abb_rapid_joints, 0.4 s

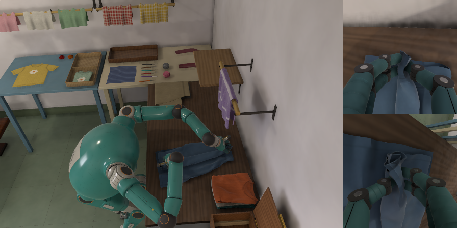R joints 92 71 -30 133 118 -82 -25, 341 -79 843, -23 52 -82, -28 78 57, 0, tips 0 -10 144, 12 7 148, -12 8 147. L joints 129 29 -77 66 -128 96 -23, 720 32 833, 59 36 -73, 19 -93 -31, 1, tips 0 13 145, 12 -4 146, -12 -4 146. Torso joints 254. Base. Camera 386 -1122 2170, 0 74 -67, 100 -4 -5
T_ROB_R: MoveAbsJ [92.3,71.5,-30.4,133.2,118.3,-81.7,-25.5], vmax, fine, tool0;
T_ROB_R: g_MoveTo 0.3;
T_ROB_R: Set_thumb [0.0,-10.2,144.5];
T_ROB_R: Set_index [11.5,6.5,147.5];
T_ROB_R: Set_middle [-11.5,7.9,146.7];
T_ROB_L: MoveAbsJ [129.3,29.0,-77.0,66.2,-128.3,96.2,-23.0], vmax, fine, tool0;
T_ROB_L: g_MoveTo 0.5;
T_ROB_L: Set_thumb [0.0,13.3,144.7];
T_ROB_L: Set_index [11.5,-4.3,146.2];
T_ROB_L: Set_middle [-11.5,-4.4,146.5];
Set_torso [254.3];
Set_base [0.0,0.0,0.0];

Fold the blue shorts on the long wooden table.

T_ROB_R: MoveAbsJ [89.8,71.8,-30.5,133.5,116.9,-81.0,-28.1], vmax, fine, tool0;
T_ROB_R: g_MoveTo 0.0;
T_ROB_R: Set_thumb [0.0,9.2,134.3];
T_ROB_R: Set_index [11.5,-11.7,138.1];
T_ROB_R: Set_middle [-11.5,-9.1,138.4];
T_ROB_L: MoveAbsJ [129.1,27.9,-77.4,64.9,-128.4,96.2,-23.1], vmax, fine, tool0;
T_ROB_L: g_MoveTo 0.0;
T_ROB_L: Set_thumb [0.0,-6.7,135.0];
T_ROB_L: Set_index [11.5,11.4,137.8];
T_ROB_L: Set_middle [-11.5,11.8,137.9];
